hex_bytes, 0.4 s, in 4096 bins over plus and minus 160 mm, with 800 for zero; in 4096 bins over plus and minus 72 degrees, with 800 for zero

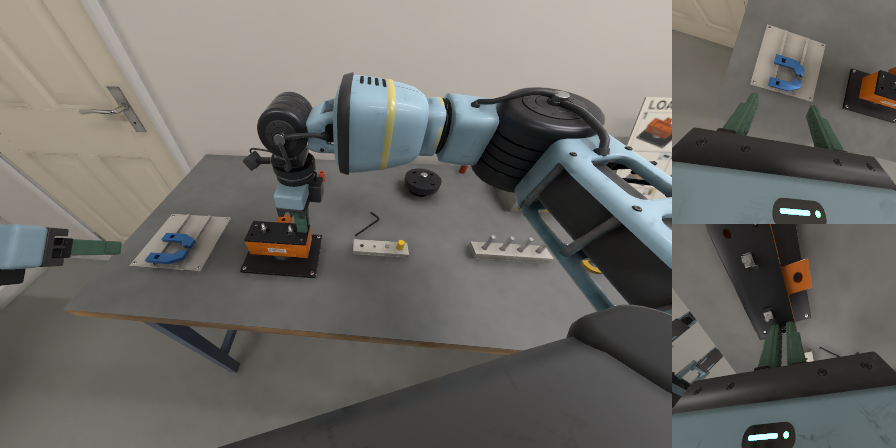R -70 346 323, 0 100 0, 13 0 99, 8. L -395 285 216, 1 81 59, 100 1 -2, 66. Base. Head -14 47. Camera 444, 0 73 68, 100 0 0

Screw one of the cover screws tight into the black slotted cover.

800801800806800B1EFF680080080080080080065D800800800800800
